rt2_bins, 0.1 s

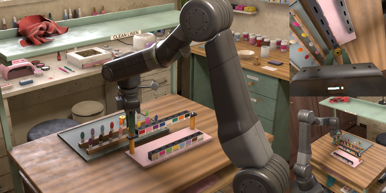R 500 214 117, 0 0 -100, -100 7 0, 26. Base. Camera -573 523 706, 87 -29 -39, -33 -94 -3

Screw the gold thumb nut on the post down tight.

0 128 128 128 128 128 86 218 128 128 128
